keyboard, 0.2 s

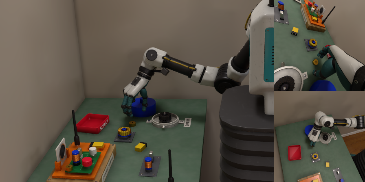R -50 764 1668, 0 100 0, -82 0 -58, 54, tips 15 12 125, 23 81 126, 7 82 125, -10 40 65, -22 40 59. Base. Camera 827, -2 38 93, 100 6 0

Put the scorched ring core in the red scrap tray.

> d42 r3 w4 z7 little 1 0 0
